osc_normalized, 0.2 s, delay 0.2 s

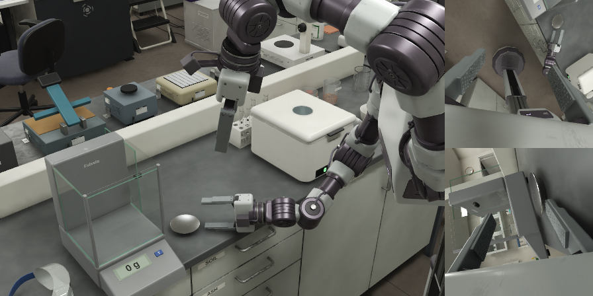R 570 -177 56, 100 1 -9, -9 0 -100, 82. L 470 210 575, 17 -18 -97, -7 -98 17, 104. Camera 385 1069 1055, 9 -85 -52, -99 -10 -1

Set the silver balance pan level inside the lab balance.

[-0.002, -0.002, -0.003, -0.001, 0.000, -0.007, -0.58, -0.001, -0.002, 0.001, 0.000, 0.000, 0.000, -1.00]
